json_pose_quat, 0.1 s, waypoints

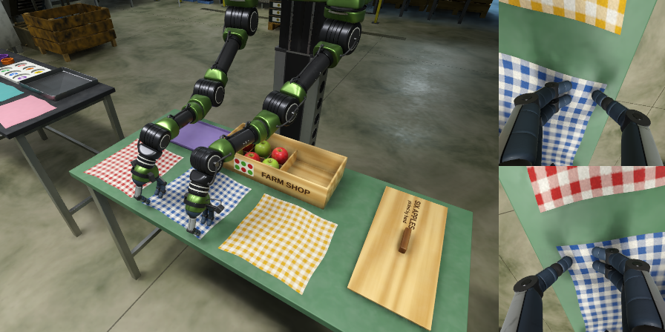R 806 -140 17, -1 0 -100, -99 14 1, 29, tips 0 -23 145, 12 23 147, -12 23 147. L 816 95 17, -1 0 -100, 99 10 -1, 29, tips 0 23 145, 12 -23 147, -12 -23 147. Base. Camera 1244 546 772, -65 -41 -64, -53 85 0
{"right": {"position": [0.806, -0.140, 0.017], "rotation": [0.005, 0.656, -0.755, -0.005], "gripper": 0.029, "thumb": [0.000, -0.023, 0.145], "index": [0.012, 0.023, 0.147], "middle": [-0.012, 0.023, 0.147]}, "left": {"position": [0.816, 0.095, 0.017], "rotation": [0.004, -0.671, -0.742, 0.003], "gripper": 0.029, "thumb": [0.000, 0.023, 0.145], "index": [0.012, -0.023, 0.147], "middle": [-0.012, -0.023, 0.147]}, "base": [0.000, 0.000, 0.000]}

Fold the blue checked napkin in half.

{"right": {"position": [0.806, -0.140, 0.014], "rotation": [0.006, 0.653, -0.757, -0.005], "gripper": 0.018, "thumb": [0.000, -0.016, 0.143], "index": [0.012, 0.017, 0.145], "middle": [-0.012, 0.016, 0.145]}, "left": {"position": [0.816, 0.096, 0.015], "rotation": [0.005, -0.671, -0.741, 0.004], "gripper": 0.019, "thumb": [0.000, 0.016, 0.143], "index": [0.012, -0.017, 0.145], "middle": [-0.012, -0.017, 0.145]}}
